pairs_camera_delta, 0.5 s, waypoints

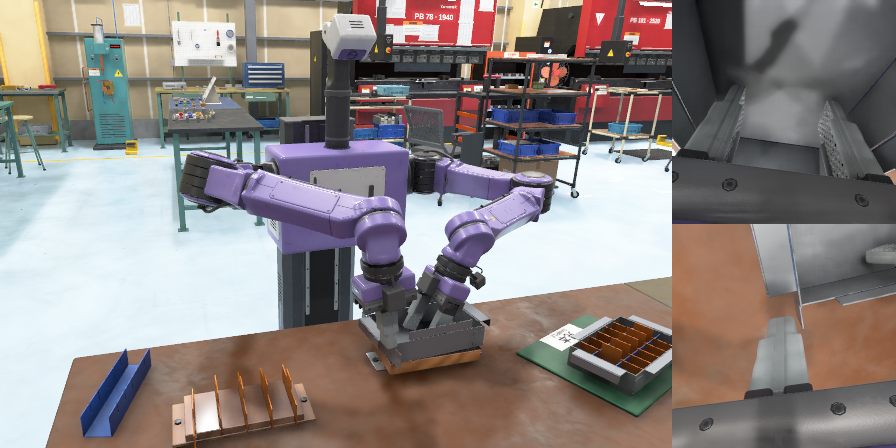R 89 195 878, 11 92 37, 92 -23 30, 0. L 163 208 994, -42 90 14, 36 30 -88, 62. Base. Camera 560, 2 -95 -32

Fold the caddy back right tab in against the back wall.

R: position x=+18 y=+46 z=+0 rotation rx=+0.5 ry=+0.7 rz=-2.0 | L: position x=-1 y=+15 z=+5 rotation rx=+0.1 ry=+0.4 rz=-0.4 grip=+1 | base forward=+0 left=+0 turn_left=+0.0
